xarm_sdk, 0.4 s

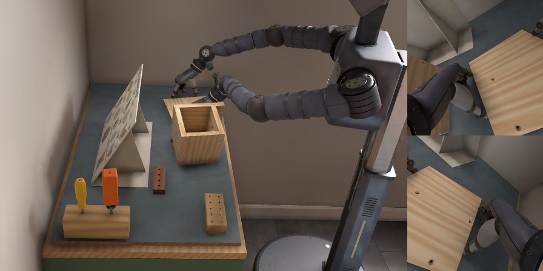R 686 -324 29, -5 13 -99, 90 43 0, 72, tips 13 -12 123, 14 106 124, 6 44 75, -10 40 66, -21 39 60. L 600 -141 28, 6 -12 -99, -90 -43 0, 70, tips 14 12 123, 15 -101 125, 6 -43 75, -10 -40 66, -21 -39 60. Base. Camera 393 1552 1093, 8 -83 -55, -99 -15 8
right.set_servo_cartesian([685.8, -324.2, 29.3, 179.7, -7.9, 115.4])
right.set_gripper_position(634)
right.move_thumb(13.1, -12.0, 122.8)
right.move_index(13.7, 105.6, 123.5)
right.move_middle(6.3, 43.7, 74.5)
right.move_ring(-9.8, 40.3, 66.4)
right.move_little(-21.5, 38.8, 59.6)
left.set_servo_cartesian([599.9, -140.5, 28.1, -179.9, -7.8, -64.8])
left.set_gripper_position(616)
left.move_thumb(14.3, 12.3, 122.9)
left.move_index(15.0, -101.0, 125.2)
left.move_middle(5.9, -43.4, 74.7)
left.move_ring(-9.8, -40.4, 66.2)
left.move_little(-21.2, -39.3, 59.5)
base.move(0.0, 0.0, 0.0)

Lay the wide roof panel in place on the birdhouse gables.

right.set_servo_cartesian([680.7, -311.7, 29.4, 179.7, -7.9, 115.4])
right.set_gripper_position(621)
right.move_thumb(16.3, -12.4, 122.7)
right.move_index(16.0, 106.4, 123.8)
right.move_middle(6.3, 43.5, 75.2)
right.move_ring(-9.7, 40.5, 66.4)
right.move_little(-21.3, 38.8, 59.5)
left.set_servo_cartesian([599.9, -141.2, 28.3, -179.9, -7.9, -64.8])
left.set_gripper_position(636)
left.move_thumb(15.2, 12.4, 123.0)
left.move_index(15.3, -108.7, 121.9)
left.move_middle(6.2, -43.7, 74.5)
left.move_ring(-9.8, -40.6, 66.1)
left.move_little(-20.9, -39.1, 60.2)
base.move(-0.2, 0.0, 0.0)
